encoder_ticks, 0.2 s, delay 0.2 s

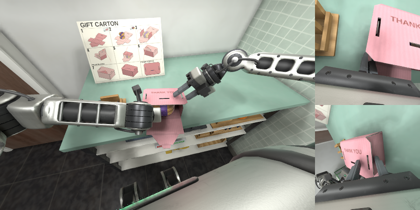R joints 87 84 -97 123 -66 48 44, 374 -214 880, 20 65 -73, -21 -70 -68, 42. L joints 78 8 -99 117 -141 88 95, 374 -65 818, 55 -17 -82, -29 -96 0, 1. Torso joints 327. Base. Head -19 50. Camera 112 -25 1196, 61 -21 -77, -32 -95 0
3036,3005,948,3452,1296,2595,2544,42,2936,2142,916,3377,447,3052,3132,1,327,0,0,2048,1833,2617

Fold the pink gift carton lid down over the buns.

3014,2984,939,3421,1298,2584,2518,41,2937,2140,920,3351,454,3038,3115,0,326,0,0,2048,1833,2617
